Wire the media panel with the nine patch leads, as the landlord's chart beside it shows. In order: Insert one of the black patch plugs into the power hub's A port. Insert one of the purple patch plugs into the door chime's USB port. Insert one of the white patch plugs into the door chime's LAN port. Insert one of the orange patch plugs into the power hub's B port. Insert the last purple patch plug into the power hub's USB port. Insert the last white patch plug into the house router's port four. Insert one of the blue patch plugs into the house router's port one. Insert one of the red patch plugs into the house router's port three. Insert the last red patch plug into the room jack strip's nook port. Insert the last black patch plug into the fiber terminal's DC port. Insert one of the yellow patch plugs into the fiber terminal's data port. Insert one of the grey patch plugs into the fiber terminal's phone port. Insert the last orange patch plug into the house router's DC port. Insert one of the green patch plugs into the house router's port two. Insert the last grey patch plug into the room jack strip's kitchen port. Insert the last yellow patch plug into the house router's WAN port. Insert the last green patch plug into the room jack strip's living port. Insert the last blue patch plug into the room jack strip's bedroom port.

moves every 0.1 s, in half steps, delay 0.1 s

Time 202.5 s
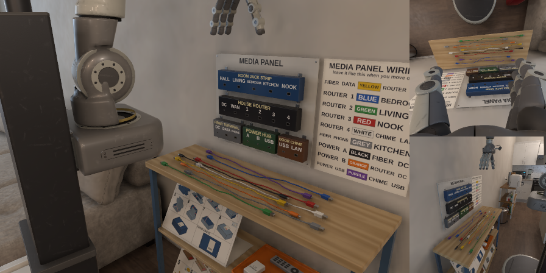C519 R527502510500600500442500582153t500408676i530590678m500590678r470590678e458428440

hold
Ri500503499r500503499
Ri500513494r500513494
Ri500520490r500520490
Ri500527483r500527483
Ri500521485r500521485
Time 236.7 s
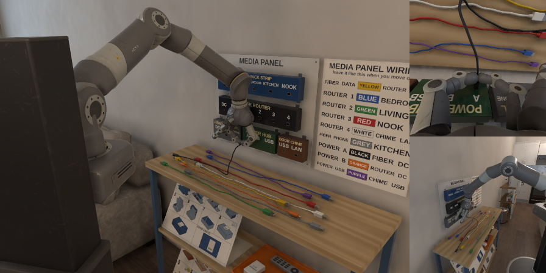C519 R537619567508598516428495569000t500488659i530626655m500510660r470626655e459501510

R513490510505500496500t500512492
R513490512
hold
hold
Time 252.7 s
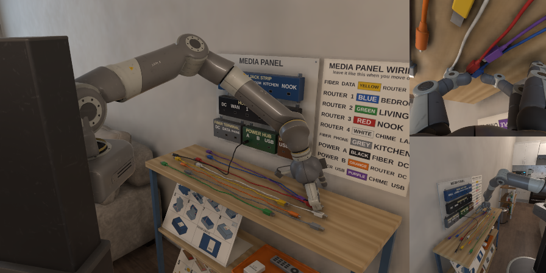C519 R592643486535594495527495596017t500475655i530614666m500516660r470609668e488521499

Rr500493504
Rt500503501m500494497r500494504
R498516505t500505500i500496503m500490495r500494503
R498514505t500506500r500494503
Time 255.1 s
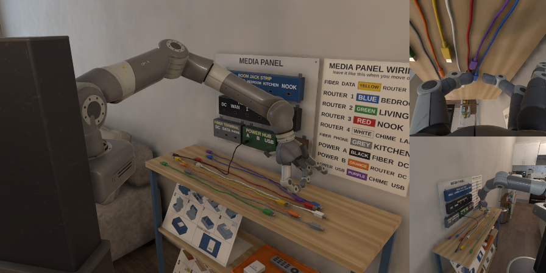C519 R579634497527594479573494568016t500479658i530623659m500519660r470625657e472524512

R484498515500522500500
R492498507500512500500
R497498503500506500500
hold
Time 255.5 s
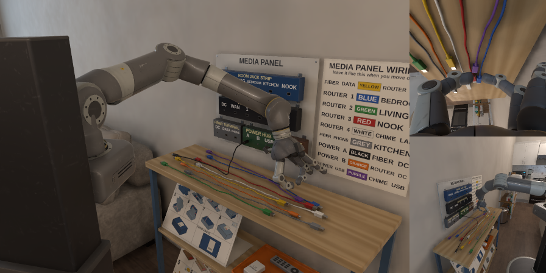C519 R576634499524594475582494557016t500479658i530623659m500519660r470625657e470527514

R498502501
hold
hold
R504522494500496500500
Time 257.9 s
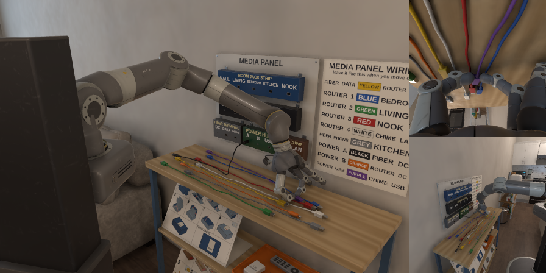C519 R577644498525594476579495561010t500480657i530622660m500513660r470625657e472533514

Rt500512495i500497502m500482489r500494505
Rt500516492i500494505m500476484r500491508
Ri500492506r500492506
R498496501t500516491i500492506m500476484r500492506
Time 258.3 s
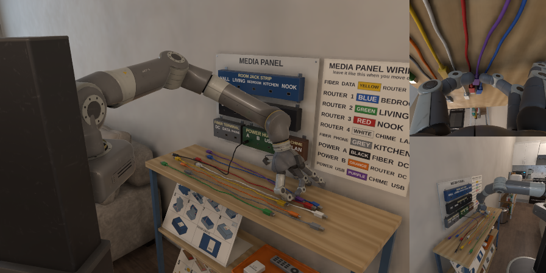C519 R577644498525594476579494561009t500481657i530618663m500513660r470618663e472533514

R498486501i500492506r500492506
R500480500t500517491m500475484r500492505e503484497
R500476500i500498501r500493505
R499474498t500514492i500499501m500479487r500495503
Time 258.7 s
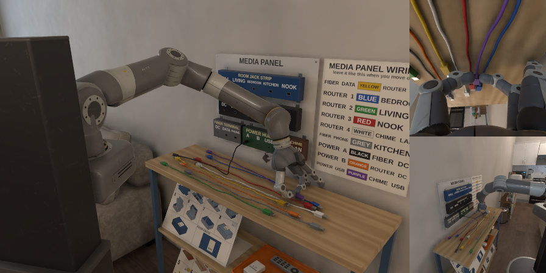C519 R576641498525594476579494561008t500482658i530608670m500513660r470608670e471531514

R500476500t500510494i500498501m500484491r500494503
R500486500t500508495i500501500m500487493r500498501
Rr500497501
Rr500497501
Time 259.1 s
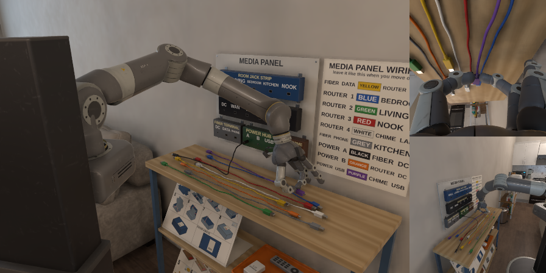C519 R576637498525594476579494561008t500482659i530607671m500513661r470603673e471528513

hold
Ri500506496r500509494
Ri500506496r500515491
Ri500506496r500514491
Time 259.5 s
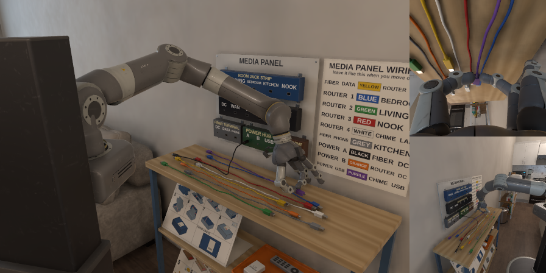C519 R577637498525594476579495561008t500482658i530608670m500513661r470605671e471528513

Ri500505496r500514490
Ri500505496r500513490
Ri500505496r500510492
Rr500505495
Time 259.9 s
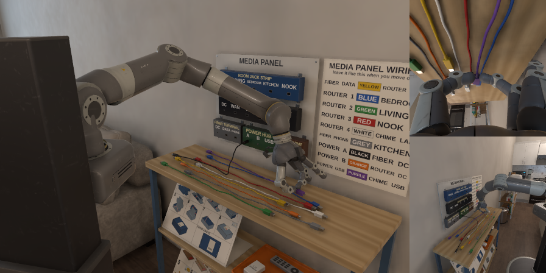C519 R577637498525594476579494561008t500482658i530612668m500513661r470623658e471528513

Ri500506496
hold
hold
R490458495
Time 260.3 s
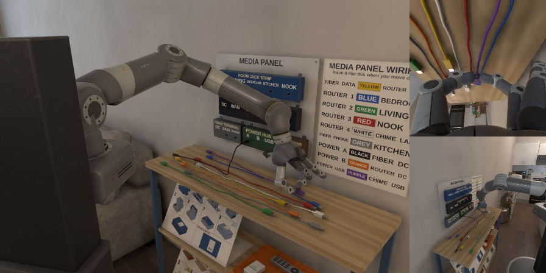C519 R576637498525594476579495561008t500482658i530616664m500513661r470621660e471528513

R479418489500498500500
R461414483500492500500
R446438478499486503500
R453464488499476503500
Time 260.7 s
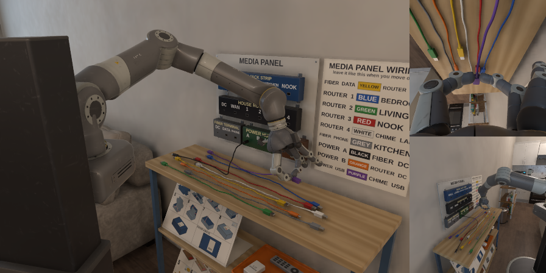C519 R570622495526594477576494564008t500482658i530617663m500513661r470621660e464517514

R465482498498468501500
R474494506496466501500
R478496509497466503500e487462488
R478496509497466503500
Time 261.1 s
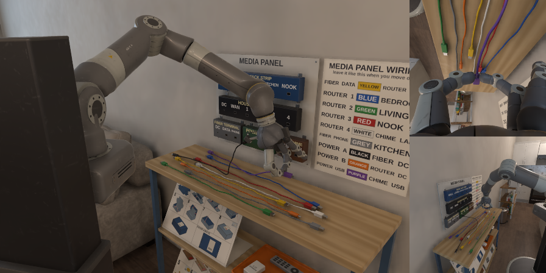C519 R563619495530594483559496581008t500482658i530617663m500513661r470621660e456506514

R479496506498466501500
R478498509498466501500
R478496509498466501500
R478496509498466501500
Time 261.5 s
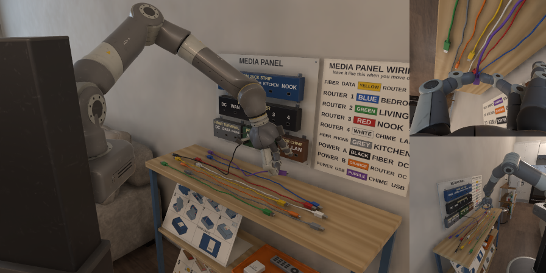C519 R558618497533594490535498594008t500482658i530617663m500513661r470621660e454498510

R479496508500466500500
R484498513500466500500
R489496517498466501500
R493496522498466501500e516470470
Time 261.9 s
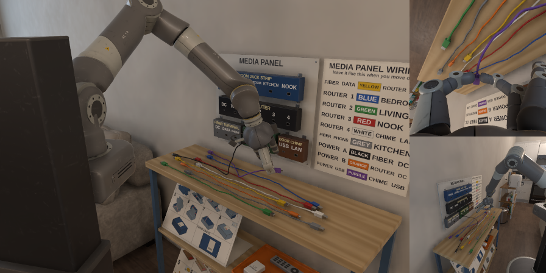C519 R554617500535594498510498600008t500482658i530617663m500513661r470621660e454489505

R497496527498466501500
R503496529500466500500
R506498532500466500500
R507496534500466500500
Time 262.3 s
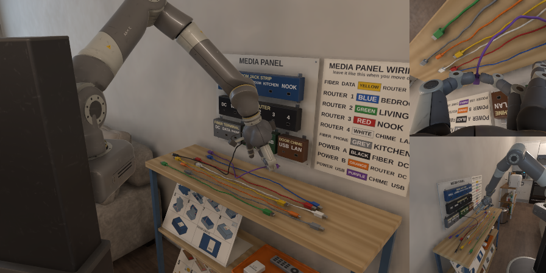C519 R554617506534594506483500599008t500482658i530617663m500513661r470621660e458484499

R507496536499466498500
R507496536499466498500
R507496534500464500500
R507496534500464500500
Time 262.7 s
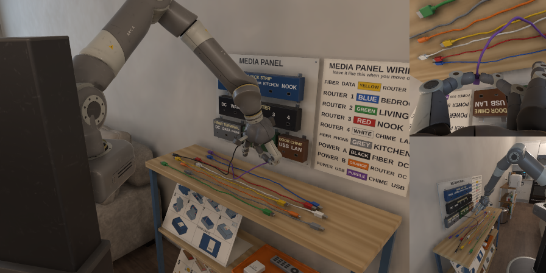C519 R555616514532594514457501590008t500482658i530617663m500513661r470621660e462482495

R507498536499466498500
R511500541499466498500
R519502544500468500500
R533508545500478500500
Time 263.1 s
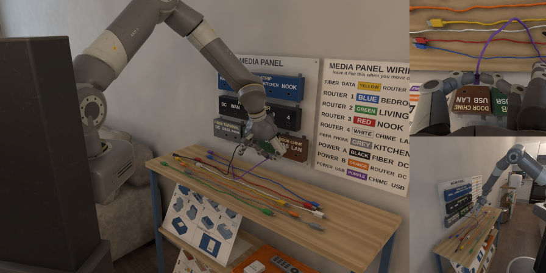C519 R557616523528594521435503576008t500482658i530617663m500513661r470621660e467483493

R539514545500490500500e528536513
R527512530500496500500e520526507
R513504512
R503500503
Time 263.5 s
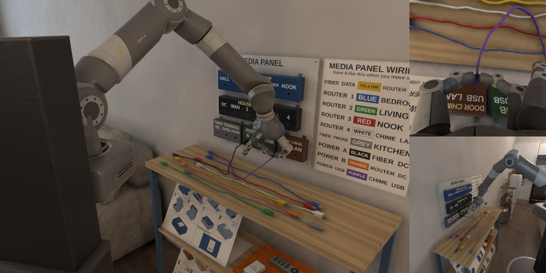C519 R564618531526594523429503570008t500482658i530617663m500513661r470621660e472489495

R501498502502500499500
R501500502
R500500500
hold
